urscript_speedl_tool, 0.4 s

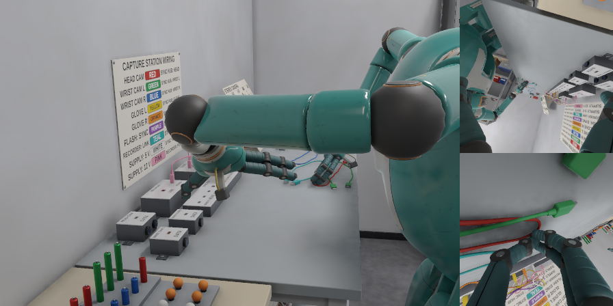R 259 456 1470, -61 66 -44, 21 -40 -89, 0, tips 0 -3 145, 12 1 143, -12 3 145. L 8 275 863, 31 67 68, -95 26 18, 126, tips 0 101 126, 12 -102 129, -12 -102 128. Base. Camera 1275, -1 24 97, 100 3 0

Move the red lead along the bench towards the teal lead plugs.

speedl(in_tool([0.001, 0.004, 0.002, 0.00, 0.00, 0.00]), a=5) # right
rq_move(255) # right
set_thumb([0.000, 0.000, 0.000]) # right
set_index([0.000, 0.000, 0.000]) # right
set_middle([0.000, 0.000, 0.000]) # right
speedl(in_tool([0.000, 0.000, 0.000, 0.00, 0.00, 0.00]), a=5) # left
rq_move(0) # left
set_thumb([0.000, 0.000, 0.000]) # left
set_index([0.000, 0.000, 0.000]) # left
set_middle([0.000, 0.000, 0.000]) # left
set_base([0.000, 0.000, 0.000])
